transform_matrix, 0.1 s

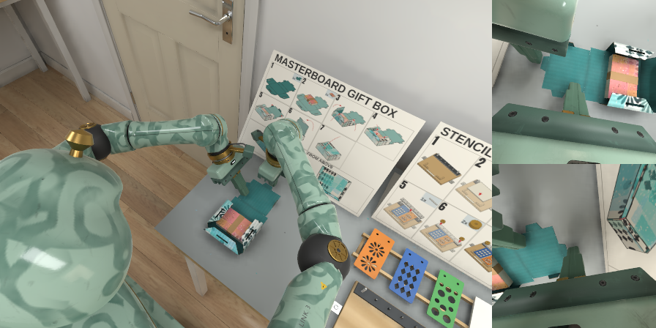R 619 -13 13, 4 -1 -100, 100 -1 4, 0. L 540 35 16, 0 -57 -82, -100 0 0, 0. Base. Camera 176 -185 748, 49 30 -82, 59 -81 6
right matrix: 0.007 0.999 0.038 0.619 1.000 -0.007 -0.006 -0.013 -0.005 0.038 -0.999 0.013; gripper: 0.000
left matrix: -0.003 -1.000 -0.004 0.540 -0.819 0.005 -0.574 0.035 0.574 0.002 -0.819 0.016; gripper: 0.000
base: 0.000 0.000 0.000

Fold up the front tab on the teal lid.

right matrix: 0.003 0.999 0.037 0.615 1.000 -0.003 -0.005 -0.013 -0.005 0.037 -0.999 0.012
left matrix: 0.000 -1.000 -0.009 0.539 -0.826 0.005 -0.564 0.034 0.564 0.007 -0.826 0.007
